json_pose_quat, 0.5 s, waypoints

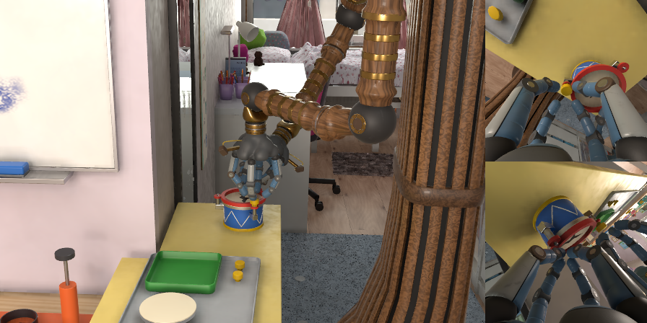R 417 -140 120, 48 68 -56, 33 45 83, 11, tips 0 -15 179, 16 0 178, 0 15 179, -16 0 178. L 383 -18 136, 0 0 -100, 100 -8 0, 41, tips 0 30 179, 30 0 179, 0 -30 179, -30 0 179. Camera 208 1738 829, 11 -94 -32, -99 -12 0
{"right": {"position": [0.417, -0.140, 0.120], "rotation": [0.140, 0.269, 0.841, 0.448], "gripper": 0.011, "thumb": [0.000, -0.015, 0.179], "index": [0.016, 0.000, 0.178], "middle": [0.000, 0.015, 0.179], "ring": [-0.016, 0.000, 0.178]}, "left": {"position": [0.383, -0.018, 0.136], "rotation": [0.002, -0.735, -0.678, 0.001], "gripper": 0.041, "thumb": [0.000, 0.030, 0.179], "index": [0.030, 0.000, 0.179], "middle": [0.000, -0.030, 0.179], "ring": [-0.030, 0.000, 0.179]}}

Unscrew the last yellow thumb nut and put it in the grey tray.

{"right": {"position": [0.417, -0.140, 0.118], "rotation": [0.139, 0.268, 0.841, 0.448], "gripper": 0.018, "thumb": [0.000, -0.022, 0.181], "middle": [0.000, 0.016, 0.178], "ring": [-0.016, 0.000, 0.179]}, "left": {"position": [0.383, -0.018, 0.114], "rotation": [-0.001, -0.735, -0.678, 0.001], "gripper": 0.022, "thumb": [0.000, 0.021, 0.179], "index": [0.020, 0.000, 0.179], "middle": [0.000, -0.020, 0.179], "ring": [-0.020, 0.000, 0.179]}}
